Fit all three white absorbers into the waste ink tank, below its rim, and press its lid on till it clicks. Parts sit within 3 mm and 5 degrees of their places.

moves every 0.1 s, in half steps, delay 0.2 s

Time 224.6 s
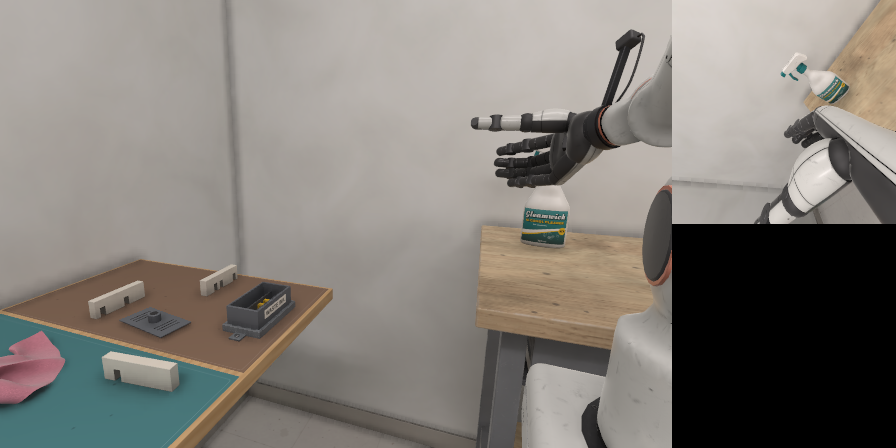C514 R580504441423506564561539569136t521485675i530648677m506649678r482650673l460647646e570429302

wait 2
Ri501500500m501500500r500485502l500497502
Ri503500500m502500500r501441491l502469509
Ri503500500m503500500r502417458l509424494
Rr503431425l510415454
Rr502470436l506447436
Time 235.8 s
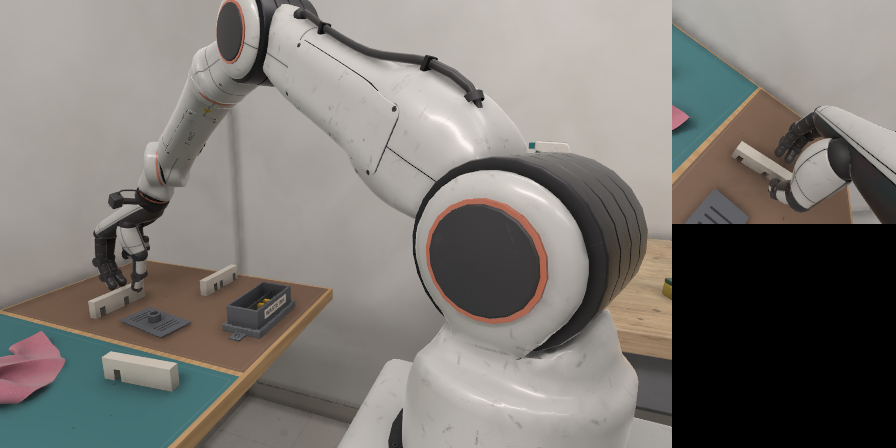C514 R388581448500600500408500538036t521538676i534595678m509595678r486557594l470556585e483473370

R500502498
hold
hold
hold
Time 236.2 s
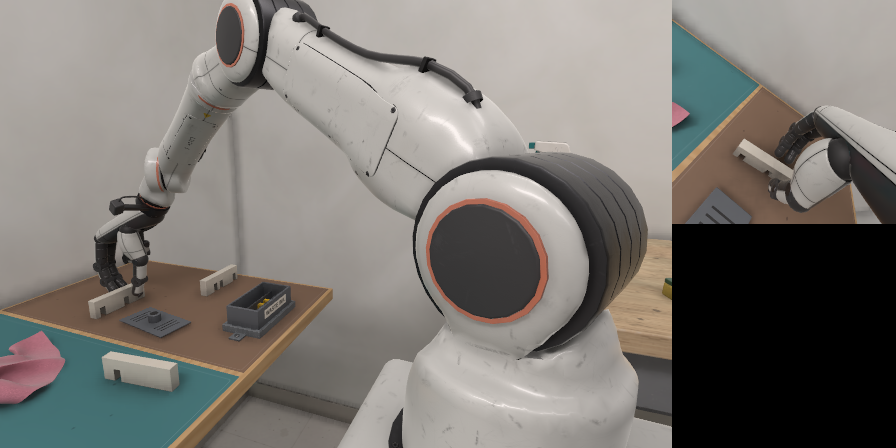C514 R388583448500600500408500539036t521538676i534595678m509595678r486557594l470556585e483474370

R502496498500498500500t500505500i500495500m500495500
hold
Ri500495500m500494500
R500498498t500504500i500495500m500494500
Ri500495500m500494500
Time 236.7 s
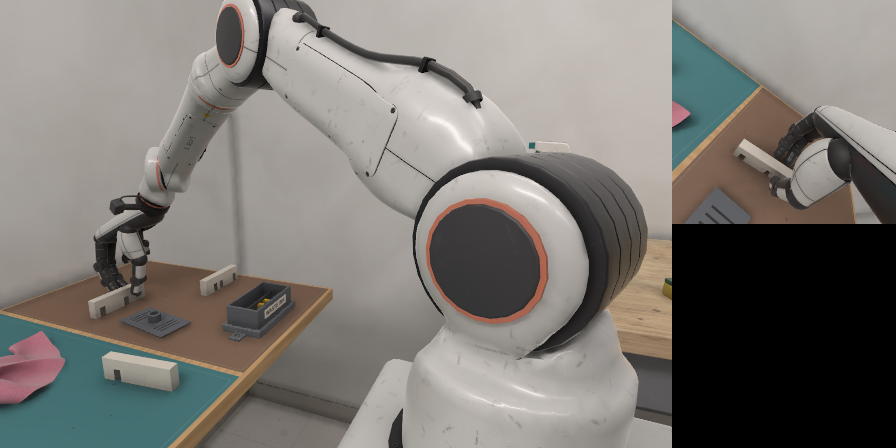C514 R388583448500600500407500538027t521542676i534590678m509591678r486557594l470556585e483474370

Rt500503500i500495500m500494500
R502498498t500504500i500495500m500494500
Rt500504500i500495500m500494500
Rt500499500i500495500m500499499
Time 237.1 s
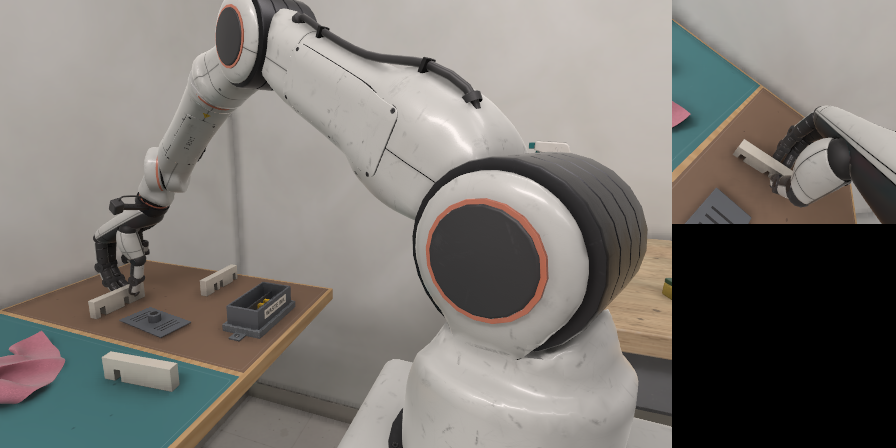C514 R388583448500600500407500538017t521545676i534584678m509583678r486557594l470556585e483475370

Rt500502500i500499500m500498499
Rt501508498i499498499m500496498r500500498l500500498
Rt501513496i499497498m500494498r500500496l501500496
Rt501514496i499495498m499494497r500500496l501501496
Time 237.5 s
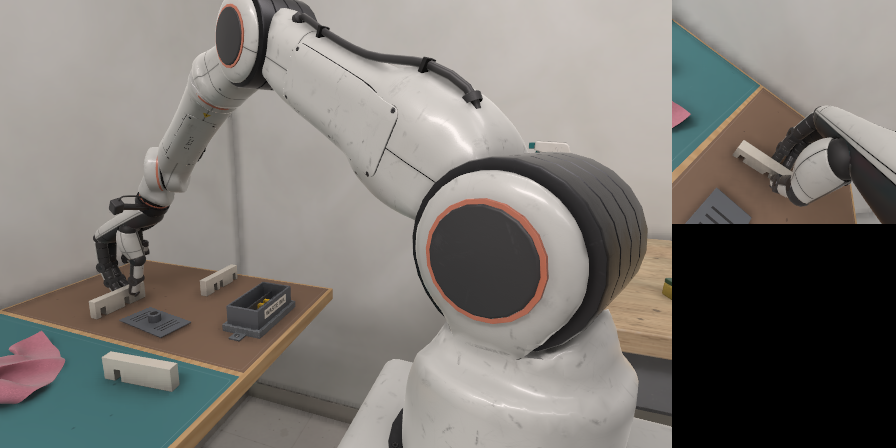C514 R388583448500600500407500538015t521545677i534581678m509581678r486557594l470556585e483474370

Ri499494498m499493497r500500496l501501496
R502494498i499493498r500500496l501501496
R502474498r500501496
R502448498r500501496l500501497
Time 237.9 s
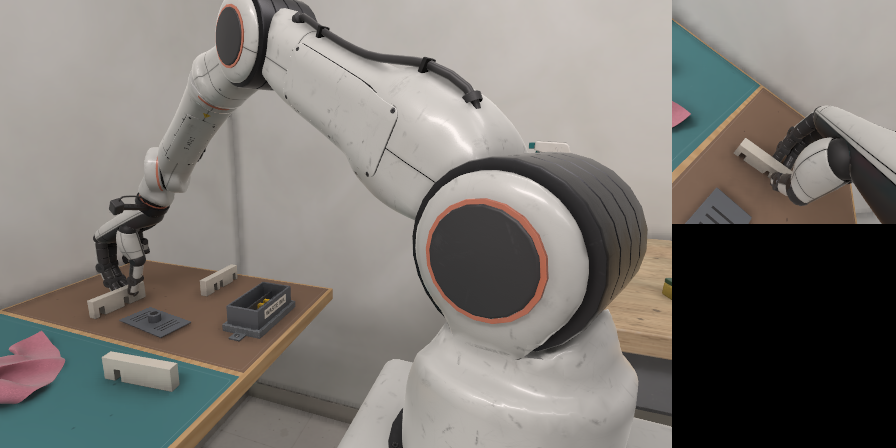C514 R388583448500600500407500538012t522548676i534582678m509581678r486557589l470557580e483475370

R502422500500502502500i499494498r500501496l500501497
R504410497500508502500
R506412497502520502500r500501497l500501497
R508426497504530503500
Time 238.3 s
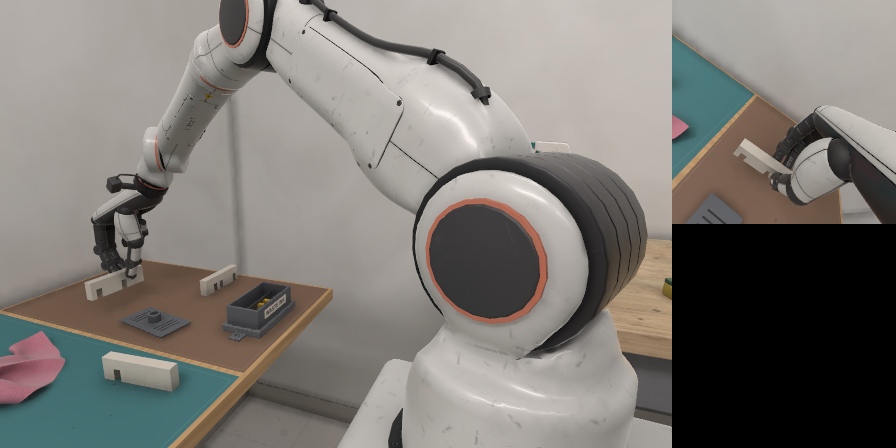C514 R388571448499600500408499539012t522547676i534581678m509581678r486558583l469558575e485470368

R510446497504534503500r499502498l500501498
R512460496503534506500
R514474496505532505500
R516484496505530505500r500502498
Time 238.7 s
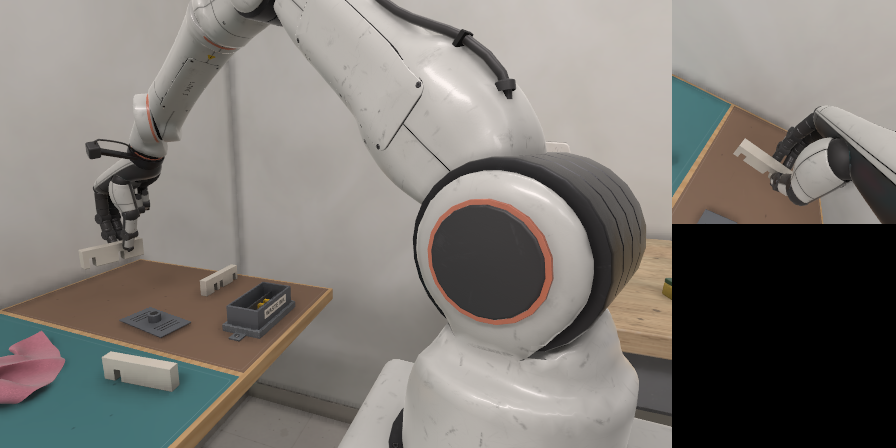C514 R389556448496600503419495559012t522547676i534581678m509581678r486559581l469559573e489459361

R514492496503528506500
R514496496503526504500
R515498494504524503500
R515500494505522505500
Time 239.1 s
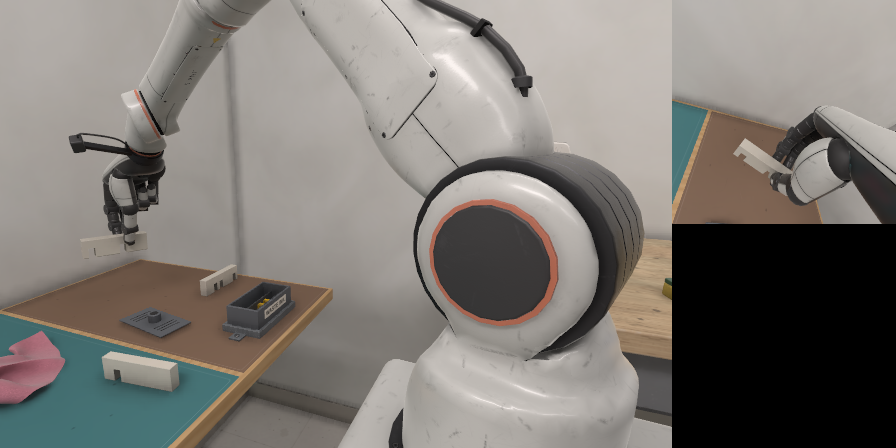C514 R392553448491599507437489577012t522547676i534581678m509581678r486561579l469559572e491452354

R516500496503522506500
R516502496503522506500
R517500494503524506500
R521498493501526506500
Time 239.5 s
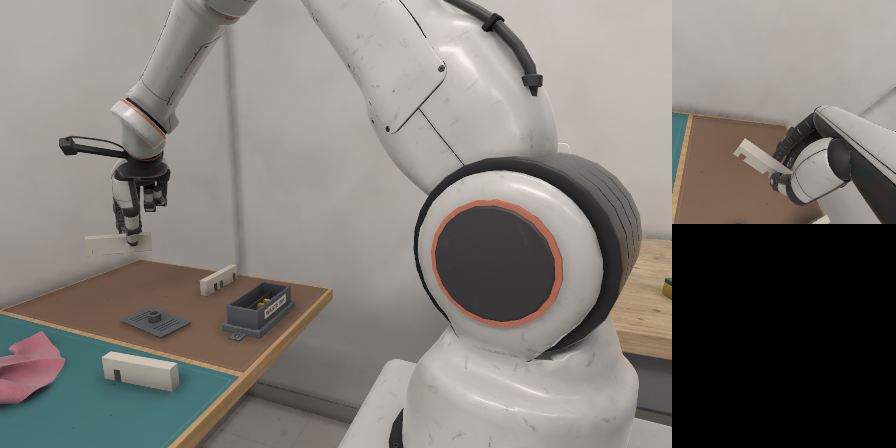C514 R395553447488599511452484586012t522547676i534581678m509581678r486561579l469559572e492450351

R525500493501530508500
R527500492503534510500
R527500490504534512500
R529500490502534512500
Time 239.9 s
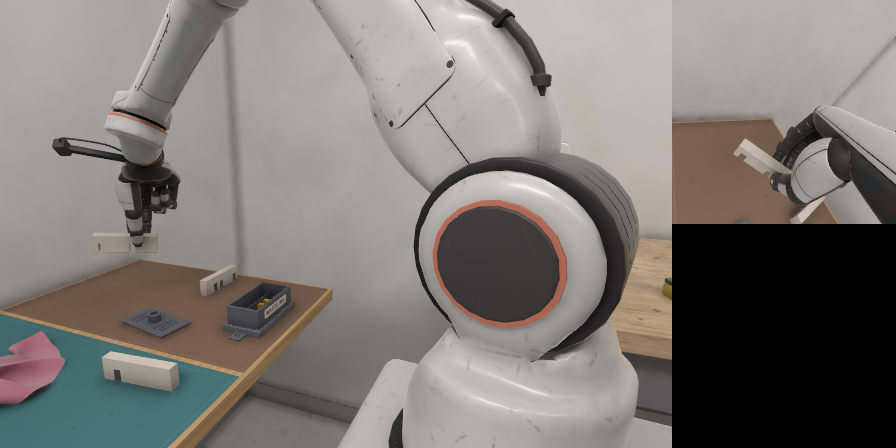C514 R400553446485598514470482594012t522547676i534581678m509581678r486561579l469559572e493448348

R533500488502536514500
R532500486502534514500
R535502487502534514500
R535502487500534514500
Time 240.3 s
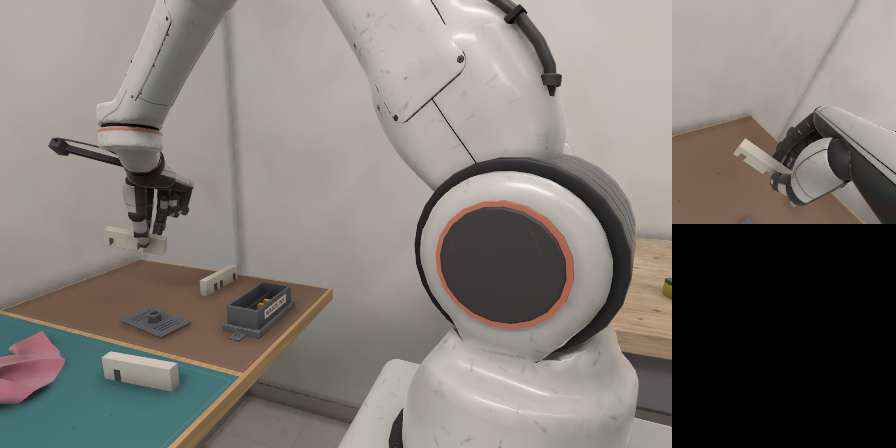C514 R405553444478595521498478598012t522547676i534581678m509581678r486561579l469559572e494446344

R536502485498534514500
R536502485498534514500
R538502485498534512500
R538502483496534513500
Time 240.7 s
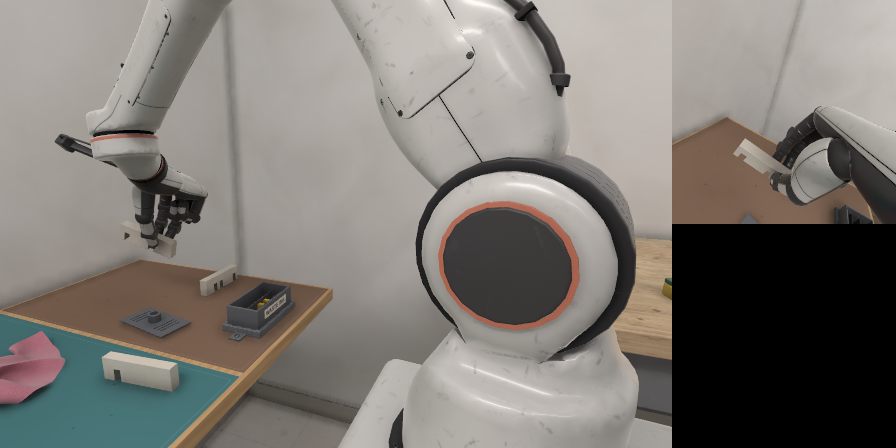C514 R413553442473592527526479594012t522547676i534581678m509581678r486561579l469559572e495444341

R540502483494534515500t500513497m500494498
R542502482494536513500
R544502482491536511500
R544500482489534511500
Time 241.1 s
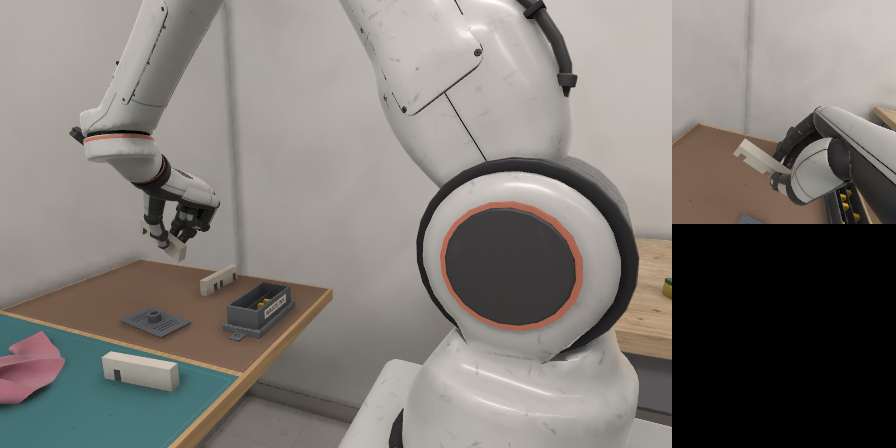C514 R421553439470590533551486585012t521548677i534581678m509581678r486561579l469559572e496442339

R546500480487534512500
R546502480487534510500
R546502482487534508500
R548500482485534508500
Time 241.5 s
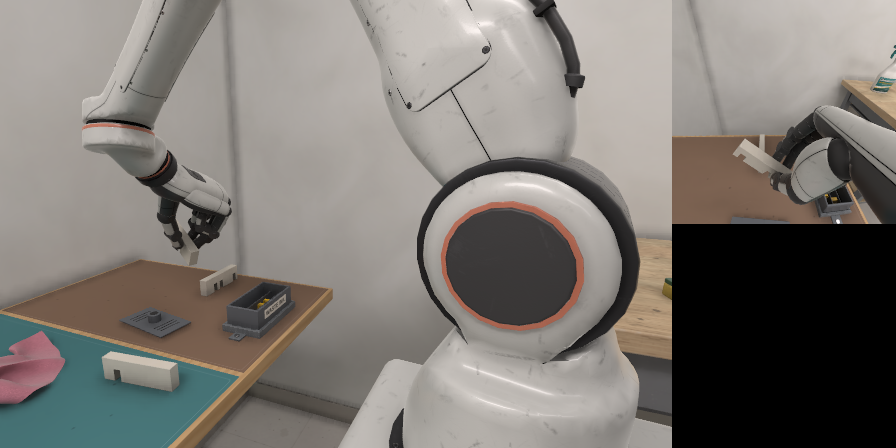C514 R430553435471589534573497569012t521548677i534581678m509581679r486561579l469559572e498441338

R550500479485536508500
R550500479485536506500
R548500480485534506500
R550500479485534508500
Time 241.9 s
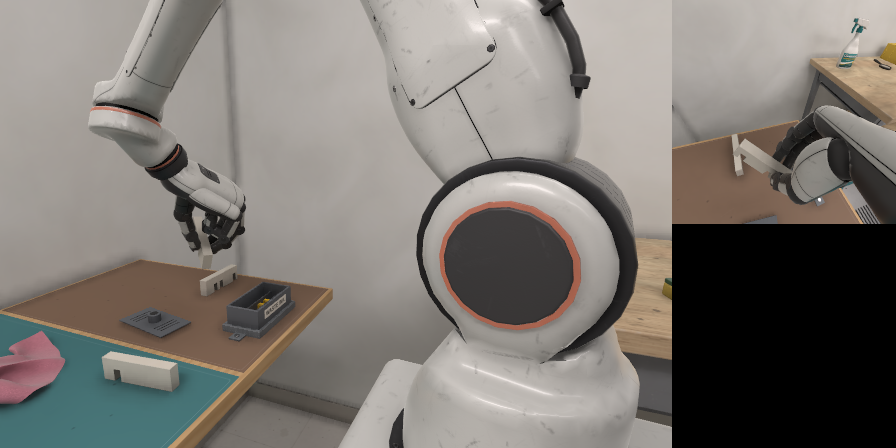C514 R440553431473590534588508547012t521548677i534581678m509581679r486561579l469559572e500440337

R554500479487536506500
R554500479487536506500
R552500481487536506500
R552500481484534504500
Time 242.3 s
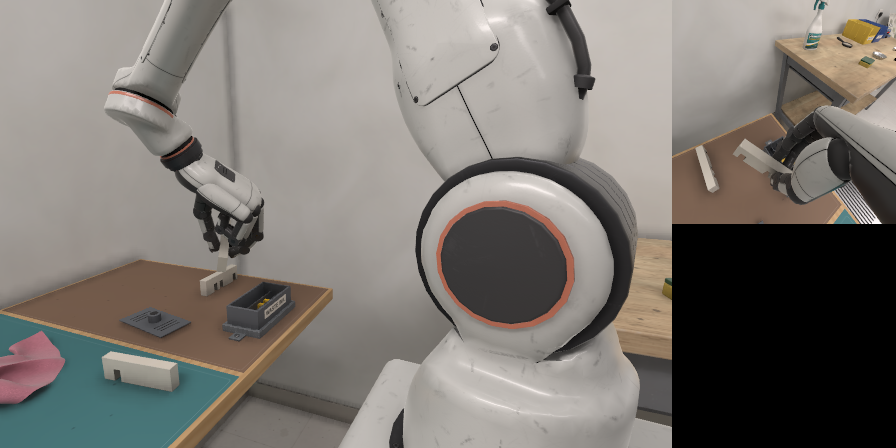C514 R451553427477592532596516521012t521548677i534581678m509581679r486561579l469559572e503438337

R549498486482532500500
R545498488479530497500
R535500493475526493500
R528500498472524488500
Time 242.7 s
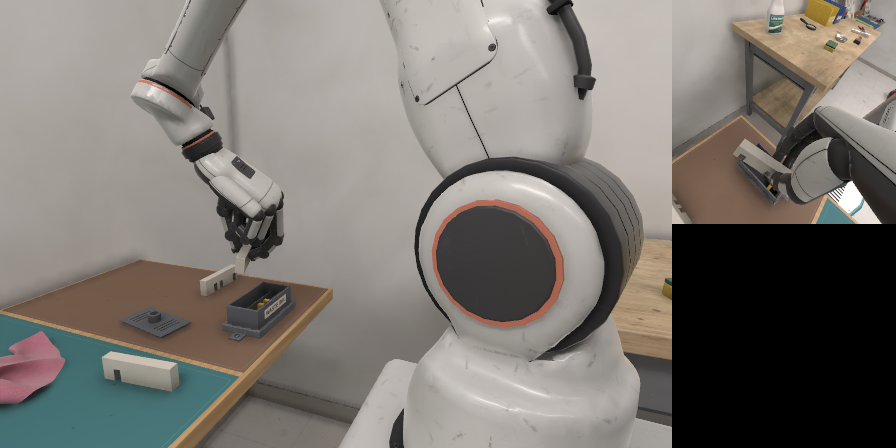C514 R463553423483595527598519493012t521548677i534581678m509581679r486561579l469559572e506438339

R518502502474520485500
R512506502474518487500
R506518501481514490500
R502532502485508492500
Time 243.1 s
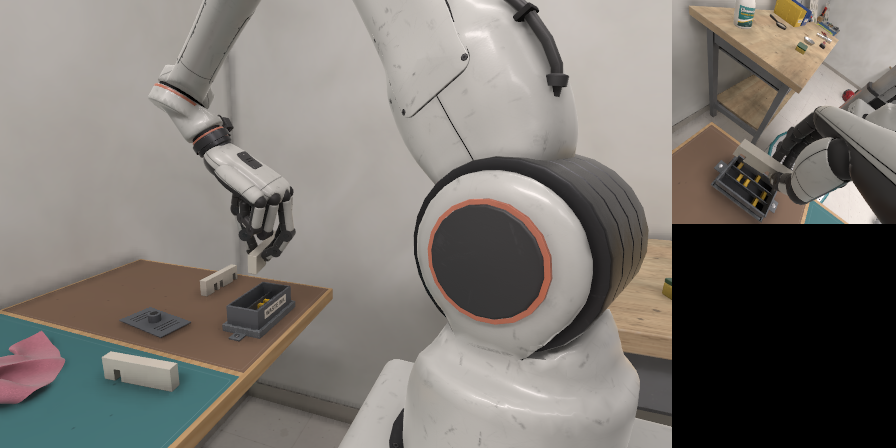C514 R469553422495599511596508474012t521548677i534581678m509581679r486561579l469559572e502443347

R500534500491504495500
R502530500
R502520498500500500500
R502510498
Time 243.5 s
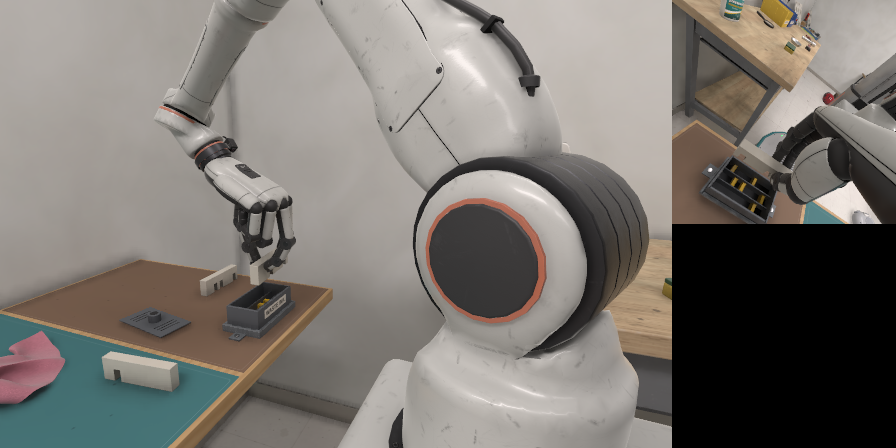C514 R469559422501600501595500467012t521548677i534581678m509581679r486561579l469559572e497450356

hold
hold
hold
R498512498496502499500
R494526497494504497500
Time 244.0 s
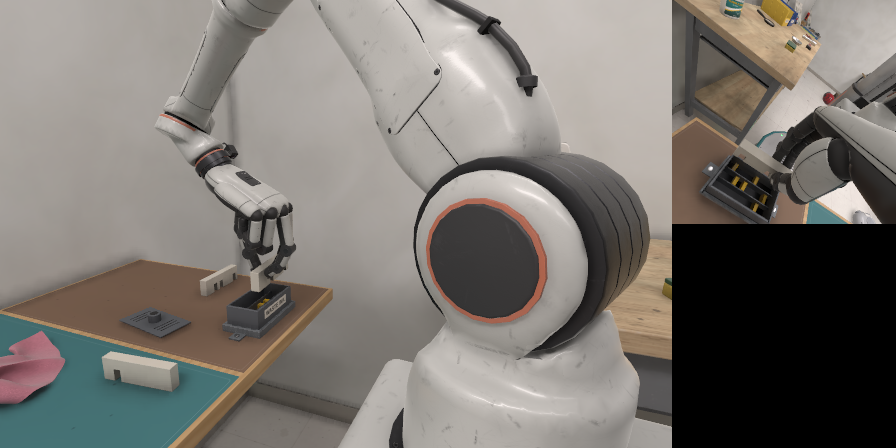C514 R469561422501600501595500467012t521548677i534581678m509581679r486561579l469559572e496451357

R494530499
R498522498
R500510498t502513496
R502502498
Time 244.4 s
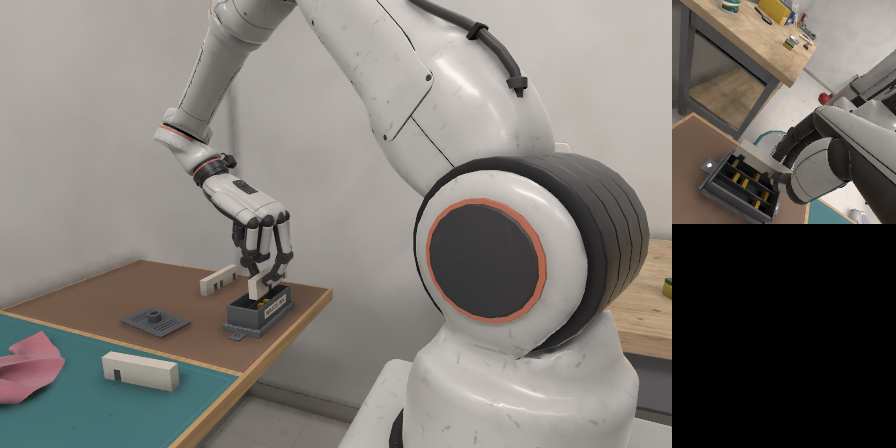C514 R468567422503600498594497466012t521548677i534581678m509581679r486561579l469559572e493455360

hold
R502498498
hold
R500502500
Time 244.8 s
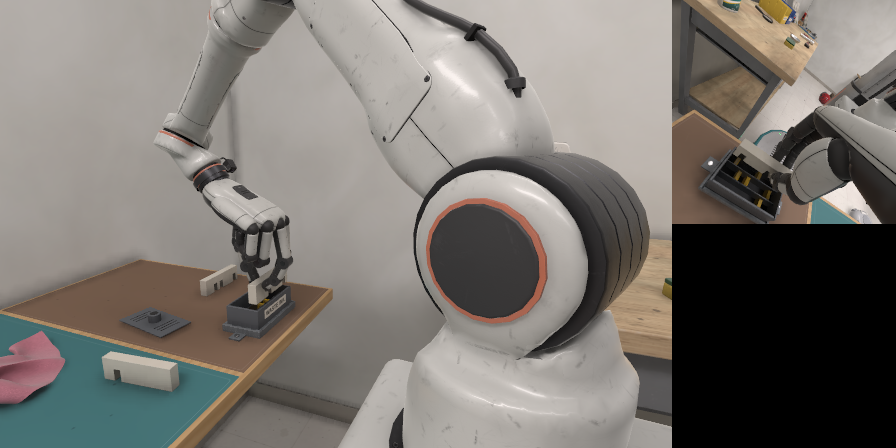C514 R468568422502600498594497466012t522548677i534581678m509581679r486561579l469559572e493455360

R500506500498500500500
R502510500
R502508500
R502506498500498500500
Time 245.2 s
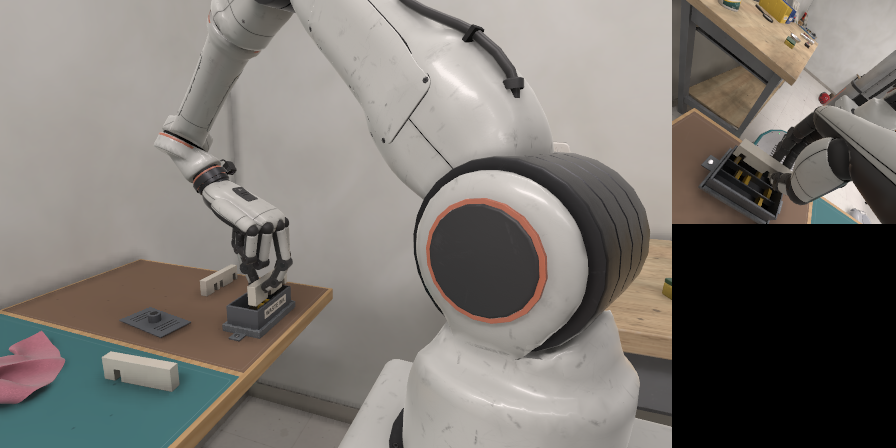C514 R468569422502600497594497466012t522548677i534581678m509581679r486561579l469559572e493456361

R502508498
R502508500500500500500
R502508500
R502508500
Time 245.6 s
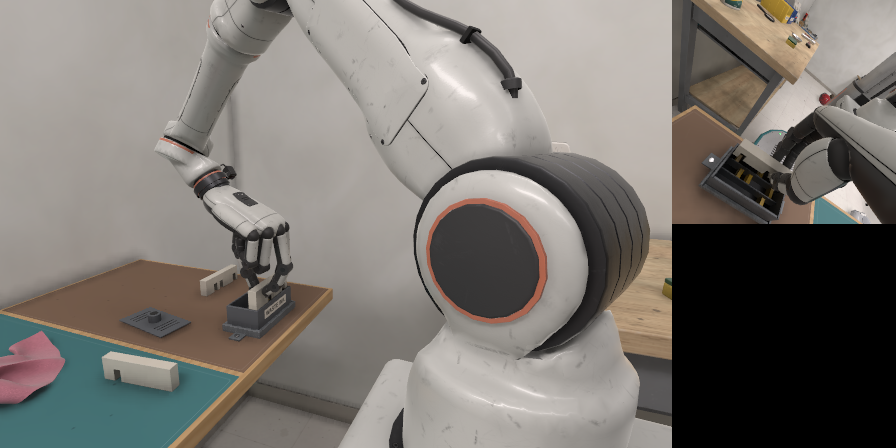C514 R468571422502600497594497467012t522548677i534581678m509581679r486561579l469559572e492457361

R502508498
R502508498
R502508498
R502508498
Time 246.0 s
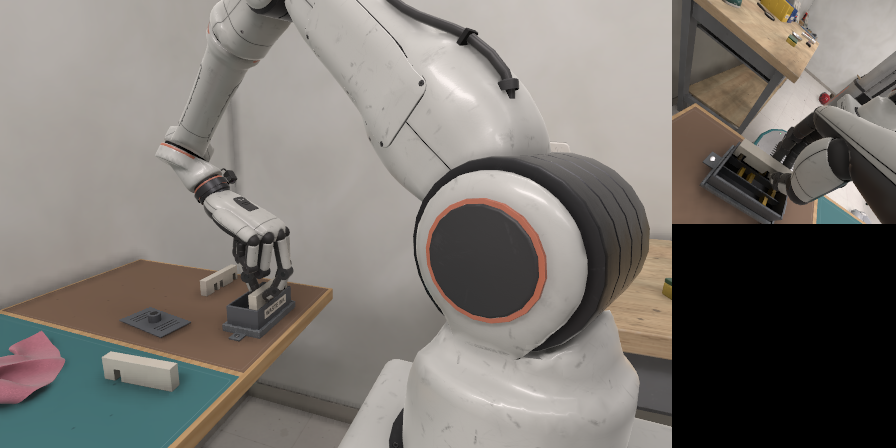C514 R468574422502600497594497466012t522548677i534581678m509581679r486561579l469559572e492458362

R500508498
R500508500
R502506500
R502504498
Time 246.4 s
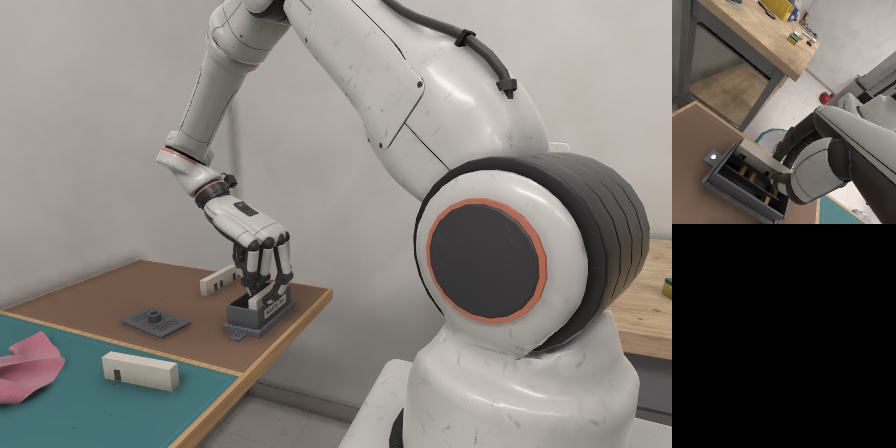C514 R468576422502600497594497466012t522548677i534581678m509581679r486561579l469559572e491459362

R502498498
hold
hold
hold
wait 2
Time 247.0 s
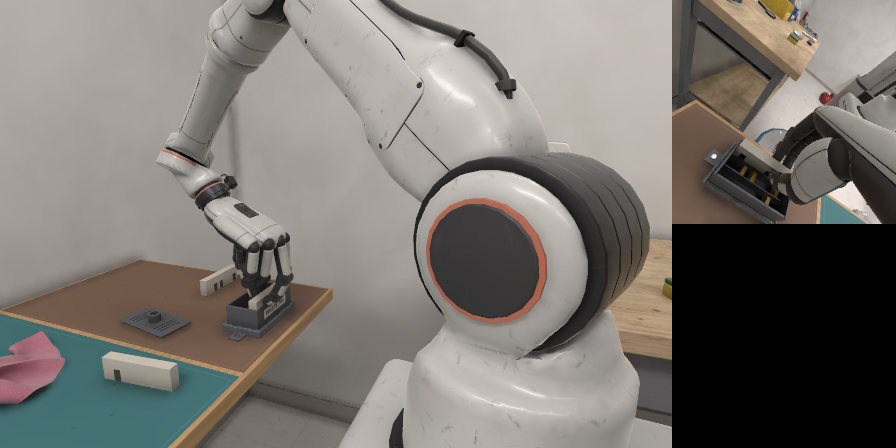C514 R468576422502600497594497466012t522548676i534582678m509581679r486561579l469559572e491459363

Rt501509497i499495498m500495498
R502496498t500503499i500498499m500498499
Rt500499500i500501500m500501500
Rt500499500i500502500m500502500
Rt500499500i500502500m500502500
Rt500498500i500502500m500502500
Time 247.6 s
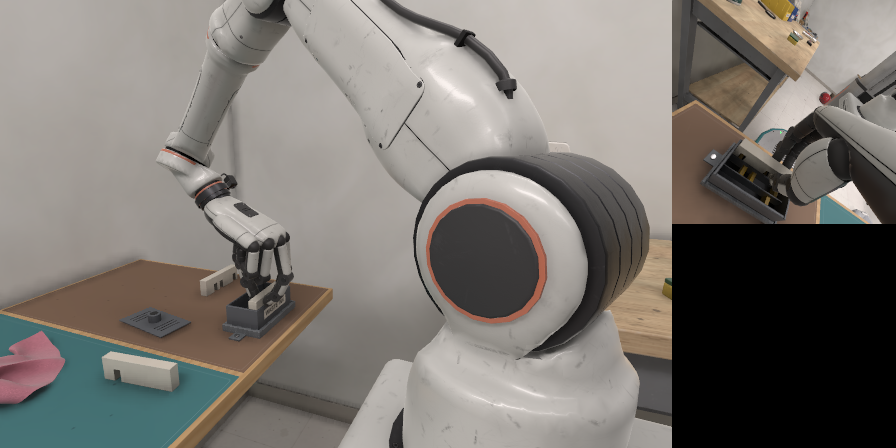C514 R468576422502600497594497466016t522546677i534583678m509582679r486561579l469559572e491459363

Rt500495500i500506500m500506500r500499502l500499502
Rt500497500m500506499
Rt500499500r500497508l501497507
R502486500t500498500i500504500m500505500r500498506l501499504
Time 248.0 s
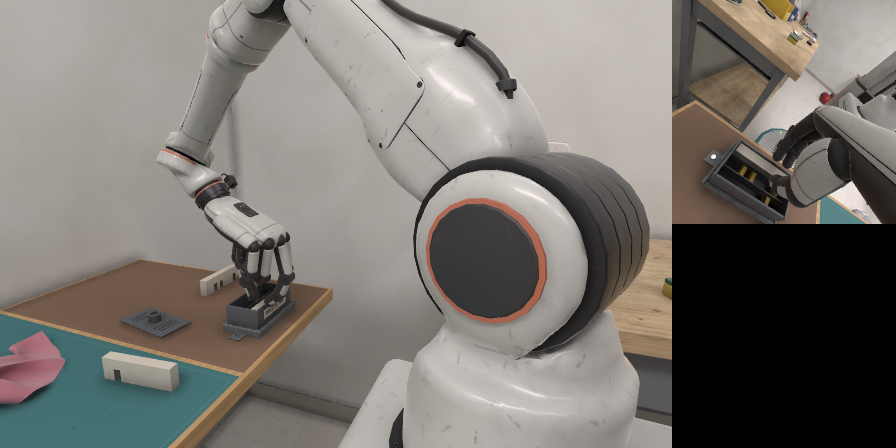C514 R468576422502600497594497466023t521543677i534587678m509587678r486560580l469559573e491459363

R502466500t500496500i500506500m500506500r500496506l501498508
R502442498502498502500r500498505l501499506
R501422494506494503500l501499505
R501430490511488507500t500499500r500500503
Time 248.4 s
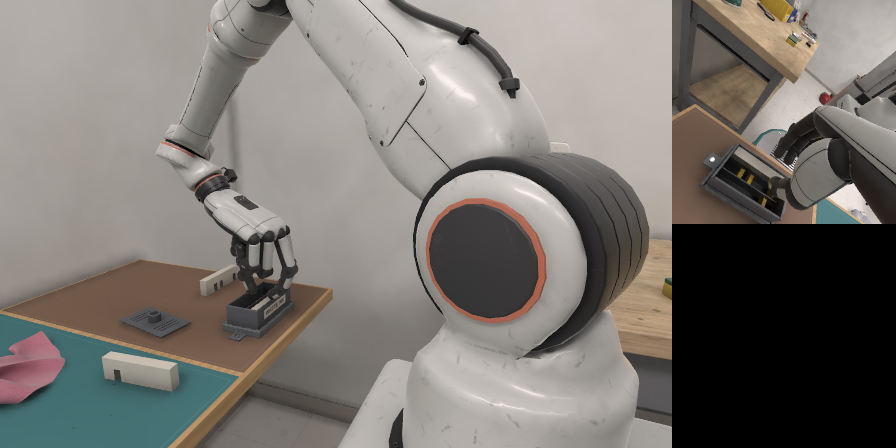C514 R468571422502600497594497467033t521539677i534594678m509594678r486556588l469556581e492457362

R498458486517480510500r500501502
R497484480519476510500r500501502
R495494476521474509500
R492498473521474509500
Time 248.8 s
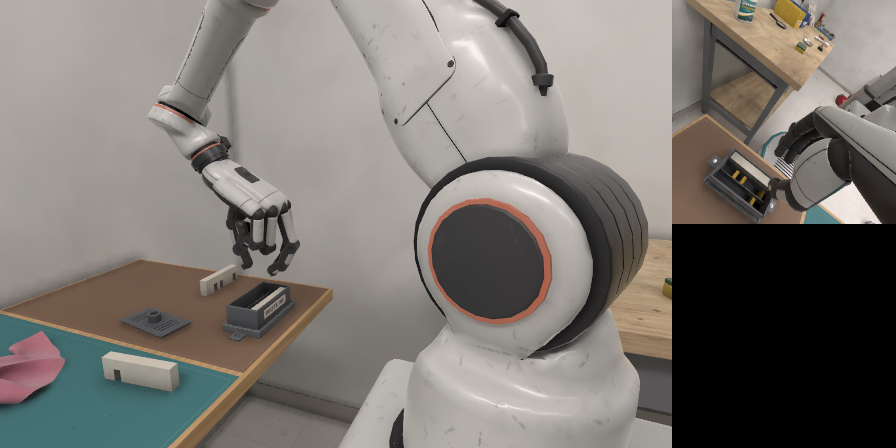C514 R468559420495600508597506478036t521538677i534595678m509595678r486556592l470555584e499447352

R492498467521474509500
R489498463521474507500
R485498460519472506500
R482500456514470502500
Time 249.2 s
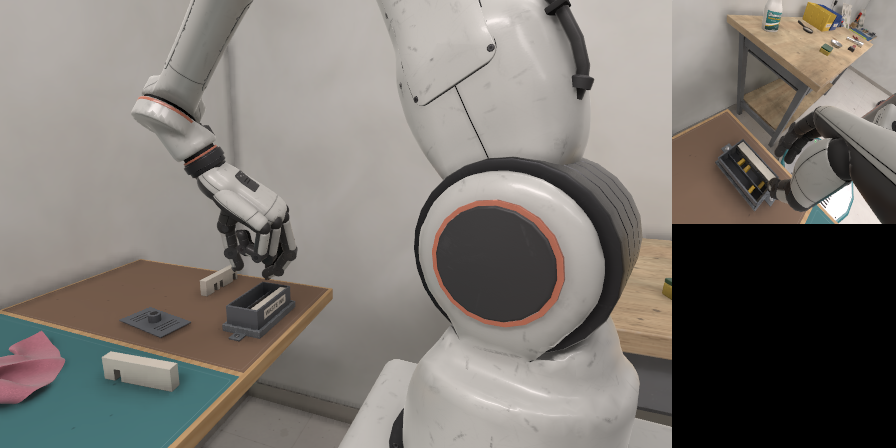C514 R465559415485596522599515500036t521538677i534595678m509595678r486557593l470555584e505438339

R482498454510468499500
R480498452508466497500
R478498453507466495500
R478500453507468495500
